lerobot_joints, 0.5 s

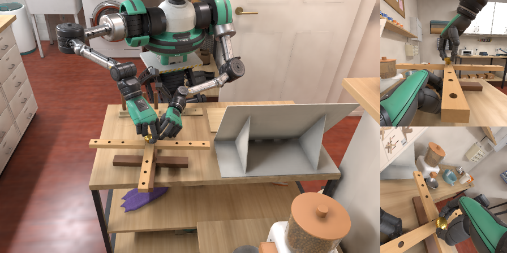R joints 110 68 -103 93 87 -53 13, 590 -333 126, -1 0 -100, 97 24 -1, 24, tips 15 28 124, 24 66 125, 7 68 125, -10 40 59, -21 40 53. L joints 53 0 -77 82 -20 -39 108, 504 -280 36, 26 -73 -63, -89 6 -44, 4, tips 16 -37 124, 24 -57 126, 6 -57 125, -10 -40 66, -22 -39 60. Torso joints 231. Base. Camera 1340 -564 757, -71 36 -61, 43 90 3
{"right_j1.pos": 110.0, "right_j2.pos": 67.9, "right_j3.pos": -102.7, "right_j4.pos": 92.7, "right_j5.pos": 86.8, "right_j6.pos": -52.7, "right_j7.pos": 13.1, "right_grip.pos": 25, "right_thumb_x.pos": 14.7, "right_thumb_y.pos": 27.7, "right_thumb_z.pos": 123.9, "right_index_x.pos": 23.6, "right_index_y.pos": 66.0, "right_index_z.pos": 125.0, "right_middle_x.pos": 6.6, "right_middle_y.pos": 67.6, "right_middle_z.pos": 125.1, "right_ring_x.pos": -9.6, "right_ring_y.pos": 40.1, "right_ring_z.pos": 58.8, "right_little_x.pos": -21.3, "right_little_y.pos": 39.7, "right_little_z.pos": 53.4, "left_j1.pos": 53.0, "left_j2.pos": -0.3, "left_j3.pos": -77.0, "left_j4.pos": 81.5, "left_j5.pos": -19.9, "left_j6.pos": -39.0, "left_j7.pos": 107.9, "left_grip.pos": 5, "left_thumb_x.pos": 15.9, "left_thumb_y.pos": -37.5, "left_thumb_z.pos": 124.0, "left_index_x.pos": 23.8, "left_index_y.pos": -56.9, "left_index_z.pos": 125.7, "left_middle_x.pos": 6.4, "left_middle_y.pos": -56.8, "left_middle_z.pos": 125.1, "left_ring_x.pos": -10.2, "left_ring_y.pos": -40.4, "left_ring_z.pos": 65.6, "left_little_x.pos": -21.7, "left_little_y.pos": -39.3, "left_little_z.pos": 59.8, "t1.pos": 230.6, "forward.pos": 0.0, "left.pos": 0.0, "turn_left.pos": 0.0}

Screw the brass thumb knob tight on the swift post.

{"right_j1.pos": 110.6, "right_j2.pos": 55.9, "right_j3.pos": -104.8, "right_j4.pos": 94.6, "right_j5.pos": 60.4, "right_j6.pos": -81.4, "right_j7.pos": 85.1, "right_grip.pos": 10, "right_thumb_x.pos": 16.8, "right_thumb_y.pos": 45.1, "right_thumb_z.pos": 119.1, "right_index_x.pos": 22.6, "right_index_y.pos": 58.0, "right_index_z.pos": 122.9, "right_middle_x.pos": 5.9, "right_middle_y.pos": 57.4, "right_middle_z.pos": 122.0, "right_ring_x.pos": -10.6, "right_ring_y.pos": 42.0, "right_ring_z.pos": 56.3, "right_little_x.pos": -21.3, "right_little_y.pos": 40.7, "right_little_z.pos": 51.4, "left_j1.pos": 52.4, "left_j2.pos": -0.5, "left_j3.pos": -77.3, "left_j4.pos": 80.3, "left_j5.pos": -20.5, "left_j6.pos": -38.4, "left_j7.pos": 108.4, "left_grip.pos": 17, "left_thumb_x.pos": 7.6, "left_thumb_y.pos": -25.3, "left_thumb_z.pos": 125.8, "left_index_x.pos": 23.8, "left_index_y.pos": -57.2, "left_index_z.pos": 125.6, "left_middle_x.pos": 6.4, "left_middle_y.pos": -57.4, "left_middle_z.pos": 125.7, "left_ring_x.pos": -10.3, "left_ring_y.pos": -40.3, "left_ring_z.pos": 65.6, "left_little_x.pos": -21.0, "left_little_y.pos": -39.1, "left_little_z.pos": 59.0, "t1.pos": 233.9, "forward.pos": 0.0, "left.pos": 0.0, "turn_left.pos": 0.0}
